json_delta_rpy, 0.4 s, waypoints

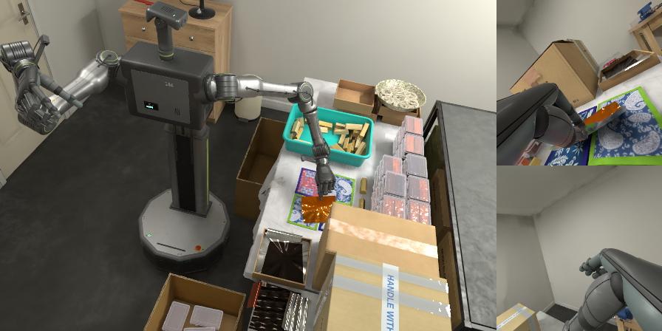R 707 5 1660, 8 83 -54, 91 16 38, 114, tips 18 -13 147, 25 124 148, 5 125 149, -15 125 145, -33 123 122. L 43 785 826, 44 16 -88, -83 -30 -47, 0, tips 17 -47 149, 19 -63 150, 8 -52 82, -11 -49 73, -25 -48 66. Camera 1434 668 2360, -69 -14 -71, -26 96 7

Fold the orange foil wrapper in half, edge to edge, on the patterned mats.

{"right": {"position": {"x": 0.7, "y": -0.2, "z": 29.6}, "rotation": {"roll": 0.1, "pitch": 0.0, "yaw": 0.0}}, "left": {"position": {"x": -0.1, "y": 0.1, "z": 29.8}, "rotation": {"roll": 0.0, "pitch": -0.1, "yaw": 0.0}, "thumb": {"thumb_x": 0.6, "thumb_y": -7.0, "thumb_z": -1.9}, "index": {"index_x": 0.9, "index_y": 7.7, "index_z": -2.1}, "middle": {"middle_x": 0.0, "middle_y": 0.1, "middle_z": 0.2}, "ring": {"ring_x": -0.1, "ring_y": -0.1, "ring_z": 0.2}, "little": {"little_x": 0.4, "little_y": 0.0, "little_z": 0.2}}}
